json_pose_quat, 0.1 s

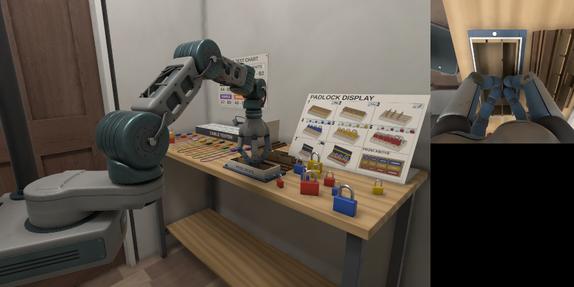R 637 199 862, 2 0 -100, 90 -43 2, 14, tips 0 -16 157, 17 0 157, 0 17 157, -16 0 157. Base. Camera 215 -580 1146, 32 92 -24, 94 -33 -4
{"arm": {"position": [0.637, 0.199, 0.862], "rotation": [0.004, 0.847, 0.532, 0.008], "gripper": 0.014, "thumb": [0.000, -0.016, 0.157], "index": [0.017, 0.000, 0.157], "middle": [0.000, 0.017, 0.157], "ring": [-0.016, 0.000, 0.157]}, "base": [0.000, 0.000, 0.000]}

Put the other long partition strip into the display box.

{"arm": {"position": [0.637, 0.199, 0.900], "thumb": [0.000, -0.015, 0.157], "index": [0.018, 0.000, 0.157], "middle": [0.000, 0.017, 0.158], "ring": [-0.017, 0.000, 0.157]}}
